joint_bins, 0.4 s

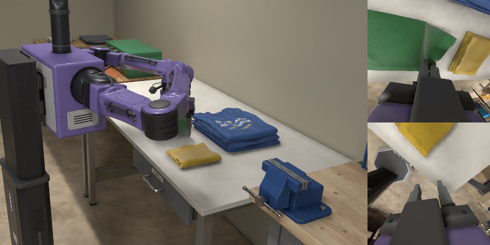R joints 87 90 101 141 -50 -113 41, 348 -297 981, 8 -1 -100, 73 -68 6, 43. L joints 82 23 92 85 -62 -94 82, 523 12 896, -3 -20 -98, -13 -97 20, 8. Torso joints 737. Base. Camera -453 -1355 1546, 56 74 -37, 80 -59 5

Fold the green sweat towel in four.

128 128 128 128 128 128 128 117 113 163 148 140 142 145 90 16 128 128 128 128
